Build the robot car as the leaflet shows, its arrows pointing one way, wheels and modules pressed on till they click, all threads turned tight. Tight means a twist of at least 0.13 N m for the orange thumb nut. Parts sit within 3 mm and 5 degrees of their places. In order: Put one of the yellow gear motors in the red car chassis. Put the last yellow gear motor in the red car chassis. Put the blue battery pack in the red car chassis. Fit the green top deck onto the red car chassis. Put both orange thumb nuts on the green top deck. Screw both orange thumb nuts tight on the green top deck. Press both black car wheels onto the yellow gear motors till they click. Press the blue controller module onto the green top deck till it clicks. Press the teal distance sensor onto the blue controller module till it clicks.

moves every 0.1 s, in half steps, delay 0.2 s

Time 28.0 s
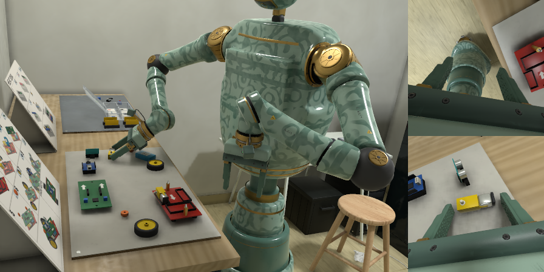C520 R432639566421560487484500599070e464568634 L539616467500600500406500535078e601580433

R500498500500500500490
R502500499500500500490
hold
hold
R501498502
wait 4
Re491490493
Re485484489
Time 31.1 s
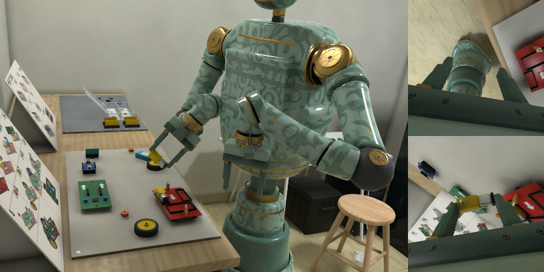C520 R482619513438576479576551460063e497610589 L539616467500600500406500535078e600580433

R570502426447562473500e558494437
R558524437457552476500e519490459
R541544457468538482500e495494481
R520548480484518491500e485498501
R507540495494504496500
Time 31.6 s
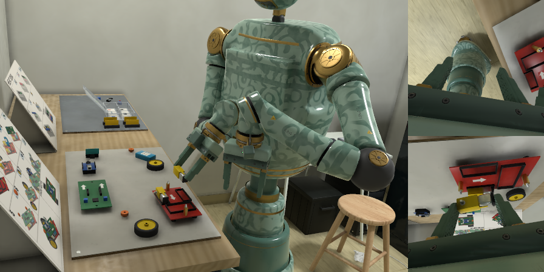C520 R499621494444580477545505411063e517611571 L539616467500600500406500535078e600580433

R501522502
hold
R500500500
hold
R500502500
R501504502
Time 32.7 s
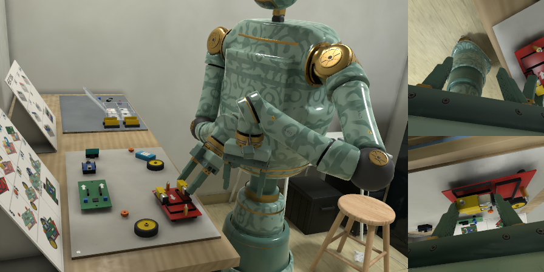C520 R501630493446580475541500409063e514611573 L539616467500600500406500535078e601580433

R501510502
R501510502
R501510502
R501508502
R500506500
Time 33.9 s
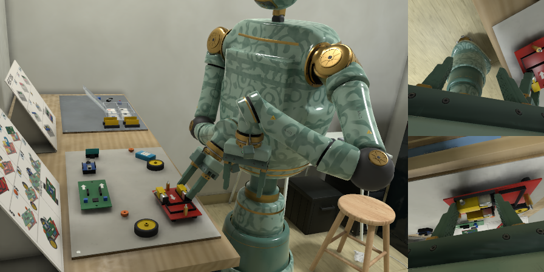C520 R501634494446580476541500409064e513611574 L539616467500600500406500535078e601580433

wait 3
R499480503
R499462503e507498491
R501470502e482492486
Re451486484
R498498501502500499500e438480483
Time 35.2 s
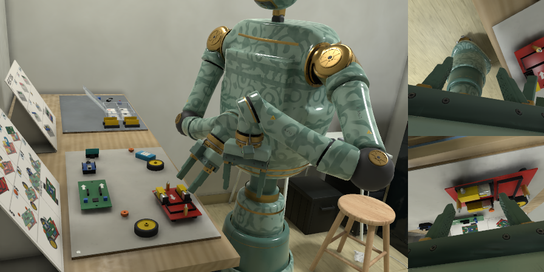C520 R501628494446580476541500409078e498605569 L539616467500600500406500535078e601580433

R479484540510494492500e449478517
R465476567517486487500e455496556
R455486585518482485500e440486574
R452498593519482482500e432476586
R450502594521482481500
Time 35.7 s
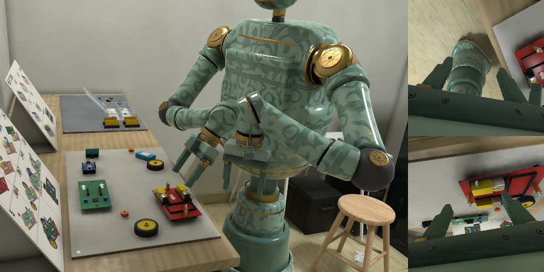C520 R497626501451584478546504411086e483598571 L539617467500600501406500535078e601580433

R450502594521480481500
R452502593519478482500
R452502593516478481500
R450502594516480481500
R450504594516480481500
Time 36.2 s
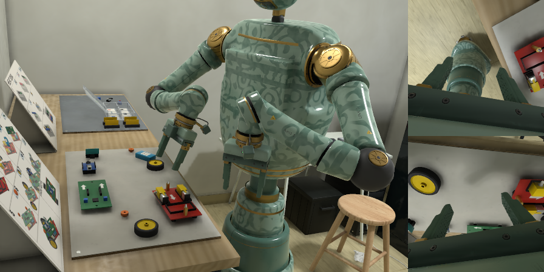C520 R484626526469594486563509423086e468590597 L539616467500600501406500535078e601580433

R452502593516478479500
R454502592514478480500
R453502591512480481500
R456500581510482481500
R467500560507486485500
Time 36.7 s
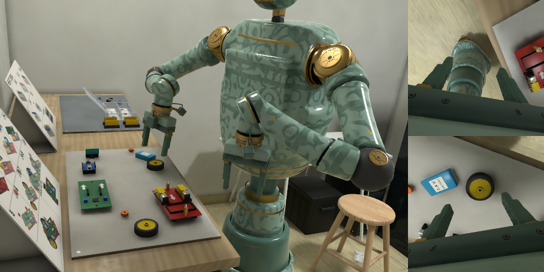C520 R470627551488599495579506439086e465577626 L539616467500600501406500535078e601580433

R479500540505490490500
R490500519
hold
hold
R501516502501498502500
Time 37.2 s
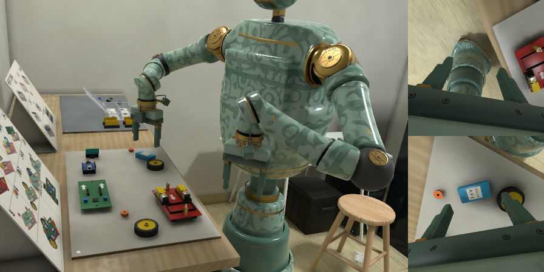C520 R462627566501600500586499448086e467567639 L539616467500600500406500535078e600580433

R500532504
R500542504
R498544501e514526497
R500540500
R502532499500500500500
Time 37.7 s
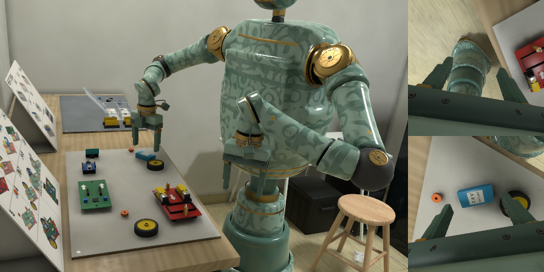C520 R462634566500600500586500449086e469571638 L539616467500600500406500535078e600580433

R501518502
hold
hold
R502498499500500500460
R502498499500500500460
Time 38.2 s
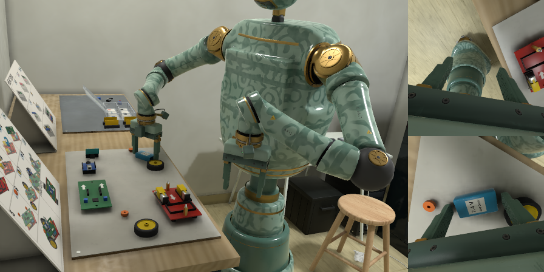C520 R462640567500600500586500449086e470574638 L539616467500600500406500535078e601580433

R500500500500500500460
R500500500500500500490
R500500500500500500490
R500500500500500500490
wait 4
R500478500
R501456497500496500500
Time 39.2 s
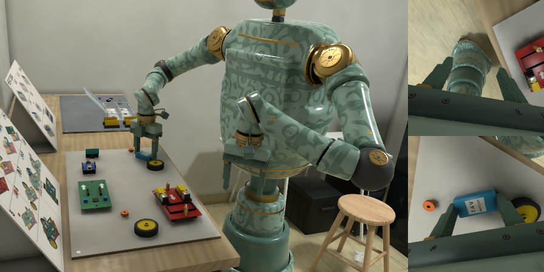C520 R462640566500600500586500449067e470574638 L539616467500600500406500535078e601580433

R508444482500476500500
R516446464500452500500
R521464447500432500500
R525482435499418498500
R528492432499412498500
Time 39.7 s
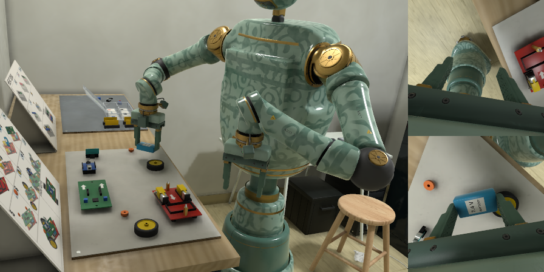C520 R464629561499600500596501472067e467572635 L539616467500600500406500535078e601580433

R528492432499412498500
R528492432497414499500e495532425
R528492434498414501500e498530426
R528492434498412501500e499524423
R528490432499412498500e503518424
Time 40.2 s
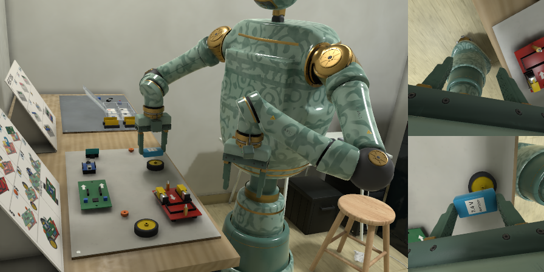C520 R472626542500600500586500550067e463580616 L539616467500600500406500535078e600580433

R528490432499412498500e507516422
R528492434498414501500e510516426
R528492432498414501500e513516427
R528490432497412499500e519514426
R526490432497412499500
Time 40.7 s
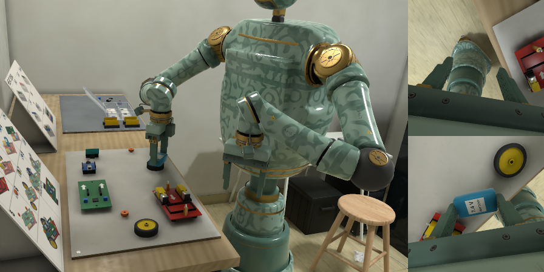C520 R480624522500600501513500599067e465586591 L539616467500600500406500535078e600580433

R528492432497412499500e516496430
R528492432500414500500
R528490432498412501500e519492431
R528492434497412499500e522492434
R526492432497414499500e532496437
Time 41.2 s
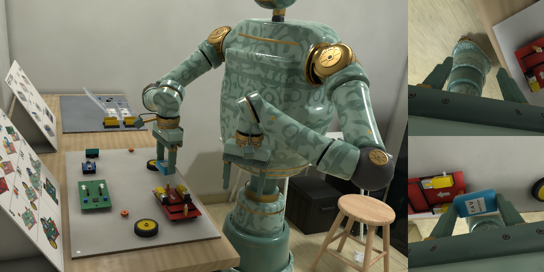C520 R487622505500600501443499582067e469585575 L539616467500600500406500535078e601580433

R526490432497414499500e542502435
R528490432497412499500e540494436
R528492432498412501500e537484439
R526496432498416501500e542486441
R524516440497424499500
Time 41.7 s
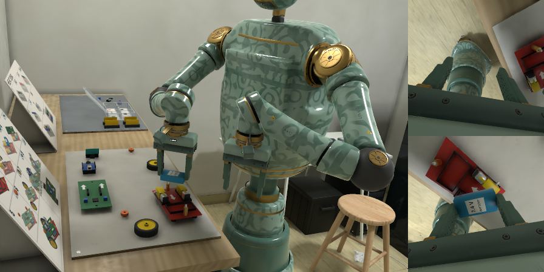C520 R494620487500600500401500513067e477584557 L539616467500600500406500535078e600580433

R519536450497436499500
R511546472498462501500
R503544490498486501500
R500528500
hold
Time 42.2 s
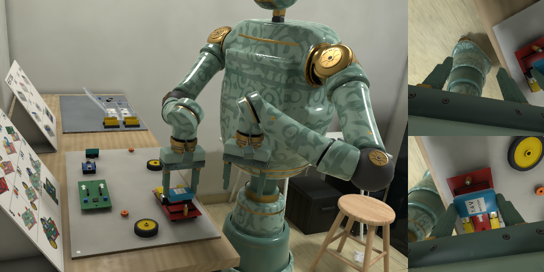C520 R499628474500600500409500459067e490584546 L539616467500600500406500535078e600580433

hold
hold
R499502503
R501506504
R505506502
R506508504497500499500
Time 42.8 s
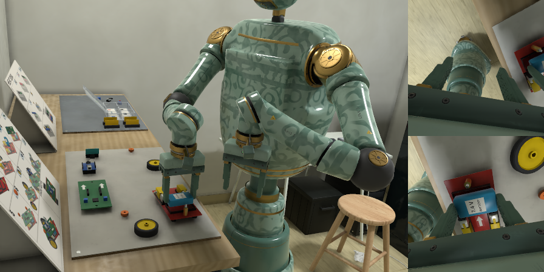C520 R499630475500600500409500459067e490585547 L539616467500600500406500535078e600580433

R506508504
R503508503
R503508501
R503508501
R501508502
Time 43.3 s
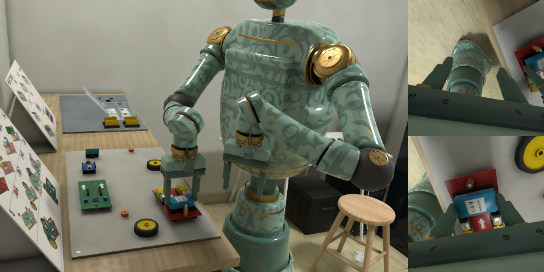C520 R500632475500600499409500459067e491587548 L539616467500600500406500535078e600580433

R501510502
R500508500
R500502500
hold
hold
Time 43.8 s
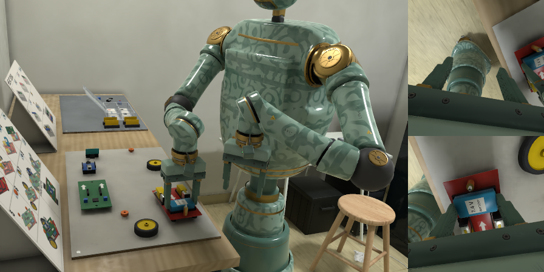C520 R500635475500600499409500459067e491587548 L539616467500600500406500535078e600580433

R500500500500500500515
hold
hold
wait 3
R501480502
R497460503500506500516
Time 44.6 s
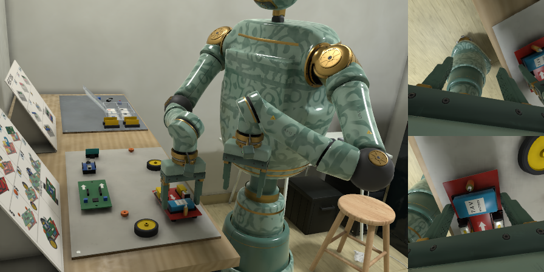C520 R500635475500600499409500459082e491587548 L539616467500600500406500535078e600580433

R477454507500530500500
R459462511500556500500
R448476515502574499500
R442488516502582499500e480496514
R442496516500584500500
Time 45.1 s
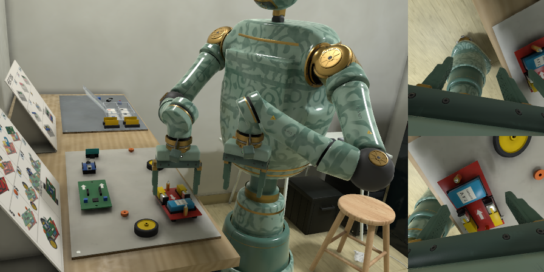C520 R494626477500600498401500487098e487585549 L539616467500600501406500535078e600580433

R442498516500586500500
R438496517500588500500
R438496517502586499500
R438496517503586501500
R442494516501586502500e485494510
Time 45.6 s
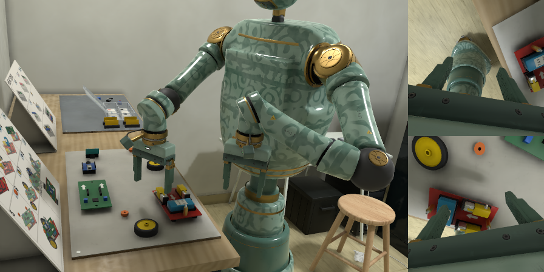C520 R476625482501600499427501568098e479583554 L539616467500600500406500535078e600580433

R442494516500586500500
R440496516500586500500
R438496517501584502500
R438496517501586502500
R442496516500586500500
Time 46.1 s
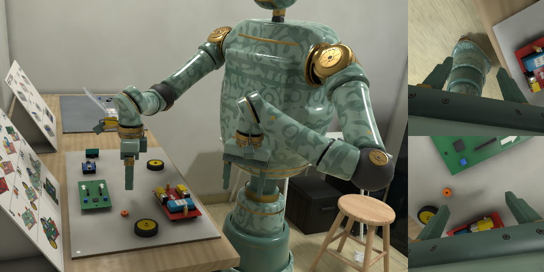C520 R460624486500600500499500600098e474580557 L539616467500600500406500535078e600580433

R440494516500586500500
R439494515501586502500
R439496515500584500500
R440500516500584500500
R448506515501576502500
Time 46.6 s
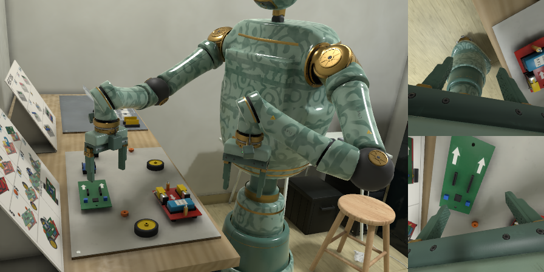C520 R443623490500600500572500570098e470575558 L539616467500600500406500535078e600580433

R463516510501552502500
R481526505498526501500
R493518503498510501500
hold
R502500499501500502500
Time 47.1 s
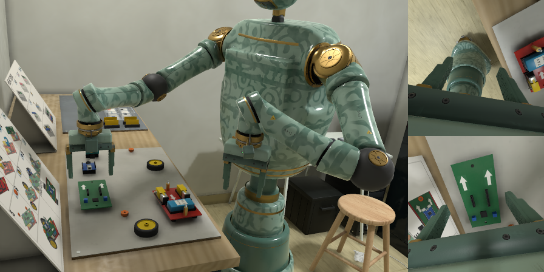C520 R435627493500600500594500535098e469573557 L539616467500600500406500535078e600580433

hold
R502500499500500500500
R501502502
R505514502
R510530505500498500500
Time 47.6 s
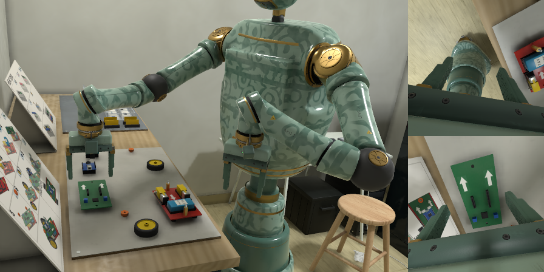C520 R435628493500600500594500534098e470574557 L539616467500600500406500535078e600580433

R510542505
R505546502
R503540501497500499500
R500532500
R500518500
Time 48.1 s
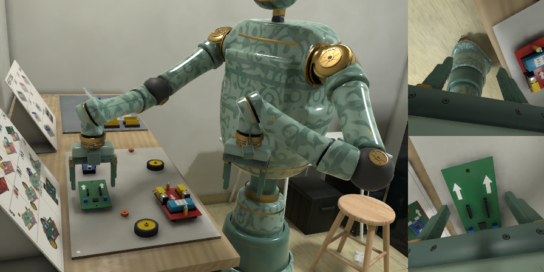C520 R437637493500600500594500535098e471576557 L539616467500600500406500535078e600580433

hold
hold
R499498503501500502460
R499498503500500500460
R500498500500500500460
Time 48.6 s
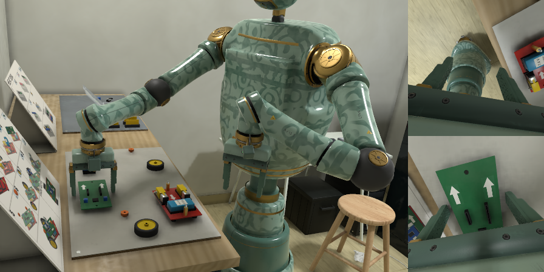C520 R437641493500600499594500535098e472577557 L539616467500600500406500535078e600580433

R500500500500500500490
R502500499500500500490
R500500500500500500490
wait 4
R501478502
R504458500500496500500
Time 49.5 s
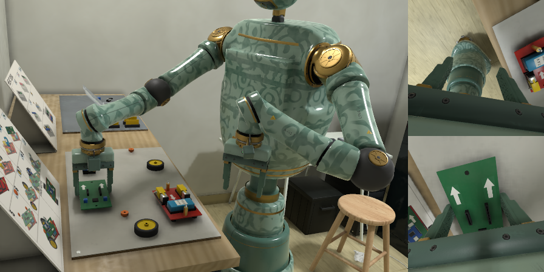C520 R436641493500600499594500535079e472577556 L539616467500600500406500535078e600580433

R513446495500476500500
R524446489500452500500
R535462485500434500500
R540482483502422499500
R542492482502416499500
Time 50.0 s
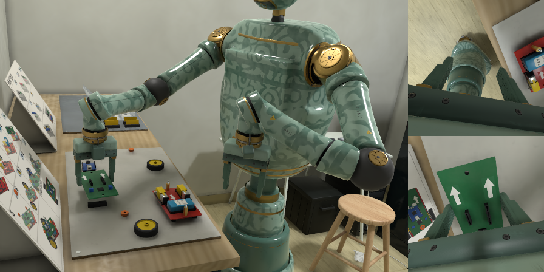C520 R439631492500600499586501551079e471577558 L539616467500600500406500535078e600580433

R542494480500414500500
R544494481498414501500
R542494482500416500500
R542494482499416498500
R543494479499416498500
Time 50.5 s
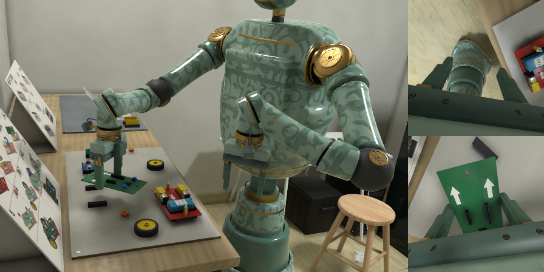C520 R450628487500600499525501597079e473578556 L539616467500600501406500535078e600580433

R544494481500414500500
R542494482500416500500
R542494482500416500500
R540494481500416500500
R540492481499416498500
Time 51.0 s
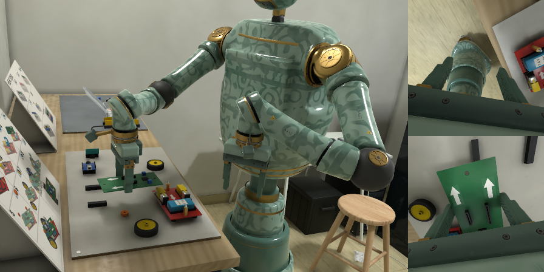C520 R462626482500600500448500585079e476578553 L539616467500600500406500535078e600580433

R542492482499416498500
R542494482500414500500
R542494480500416500500
R542494480500416500500
R539498483500422500500
